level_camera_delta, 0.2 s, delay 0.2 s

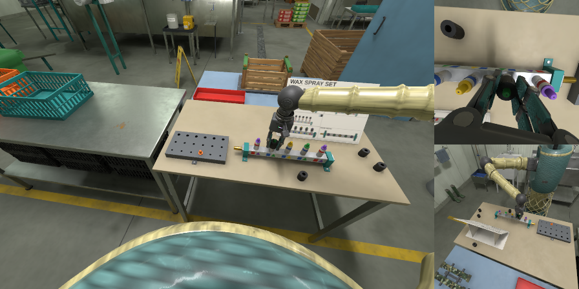R 258 547 504, 1 100 0, -93 0 38, 31. Base. Camera 618, 0 74 67, 100 0 0

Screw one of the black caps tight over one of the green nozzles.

R499500499500596501489 B500500500
